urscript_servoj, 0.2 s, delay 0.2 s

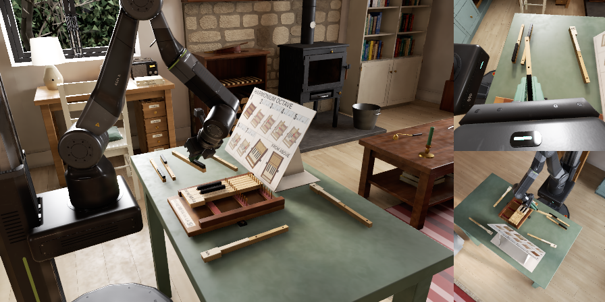R joints 20 36 101 39 73 37, 384 -28 122, -12 68 -72, 98 18 1, 10. Torso joints 431. Base. Camera 14 -1006 581, 42 82 -39, 89 -46 -3
servoj([0.3489, 0.6250, 1.7672, 0.6840, 1.2716, 0.6539])
rq_move(232)
set_torso([0.431])
set_base([0.000, 0.000, 0.0000])

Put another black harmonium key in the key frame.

servoj([0.5245, 0.5815, 1.8288, 0.8594, 1.1284, 0.7803])
rq_move(255)
